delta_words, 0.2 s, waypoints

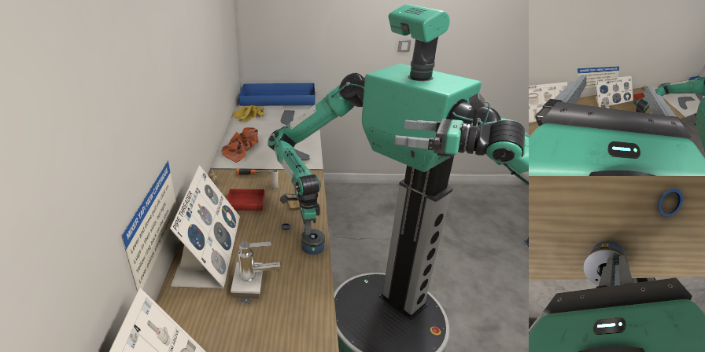R 130 983 1234, 0 100 -1, -6 1 100, 10. L 323 408 875, -88 7 46, 47 7 88, 110. Base. Camera 1899, -2 51 86, 100 4 0

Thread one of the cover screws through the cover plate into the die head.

R right 0 cw 29 close 10 L right 0 tipaway 0 B500500500
